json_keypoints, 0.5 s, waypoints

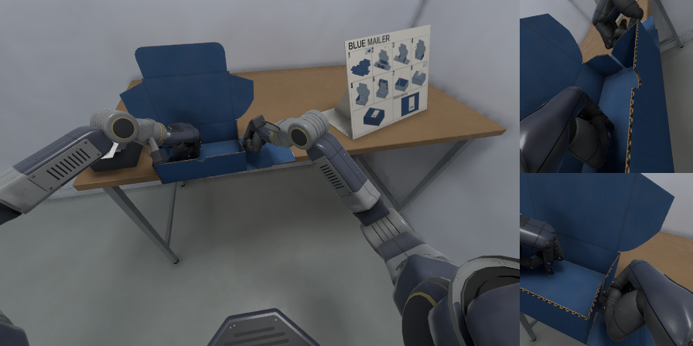R 577 -31 837, 10 52 -85, 97 13 19, 0, tips 21 44 80, 17 49 125, 6 44 74, -10 40 66, -22 38 60. L 599 120 815, 22 -8 -97, -55 82 -19, 0, tips 21 -44 81, 17 -49 125, 6 -44 74, -10 -40 66, -22 -38 60. Base. Head -8 48. Camera 108 -11 1242, 67 -10 -74, -14 -99 0
{"right": {"points": [565.1, -93.3, 938.9, 566.9, -32.7, 834.9, 586.4, -30.0, 838.7], "thumb": [21.1, 44.0, 80.3], "index": [17.0, 48.8, 124.8], "middle": [6.1, 43.5, 74.2], "ring": [-9.7, 40.0, 66.4], "little": [-22.3, 38.4, 59.9]}, "left": {"points": [572.4, 129.0, 932.1, 593.9, 128.1, 813.6, 604.8, 111.8, 817.4], "thumb": [21.2, -43.8, 80.5], "index": [16.9, -49.5, 125.0], "middle": [5.9, -43.8, 74.1], "ring": [-10.1, -40.2, 66.4], "little": [-22.1, -38.3, 60.1]}, "base": [0.0, 0.0, 0.000], "head": [-0.144, 0.832]}

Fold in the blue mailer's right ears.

{"right": {"points": [577.4, -32.0, 954.3, 548.9, 1.6, 842.3, 568.0, 7.4, 840.9], "thumb": [21.3, 44.3, 80.5], "index": [17.0, 48.3, 124.7], "middle": [6.0, 43.3, 74.1], "ring": [-9.7, 40.0, 66.3], "little": [-22.1, 38.4, 60.4]}, "left": {"points": [574.3, 127.5, 918.4, 593.9, 128.2, 799.6, 604.8, 111.8, 803.0], "thumb": [21.1, -43.9, 80.6], "index": [15.0, -62.7, 127.4], "middle": [5.9, -43.8, 74.0], "ring": [-10.2, -40.2, 66.3], "little": [-22.1, -38.3, 60.0]}, "head": [-0.142, 0.832]}
